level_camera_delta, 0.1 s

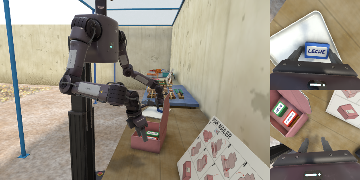R 43 369 743, 30 93 20, 45 5 -89, 45. L 263 500 1564, 14 99 9, 51 0 -86, 89. Base. Camera 520, 0 19 98, 100 -2 0

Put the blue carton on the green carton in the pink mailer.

R500500500 L501499499501500500496
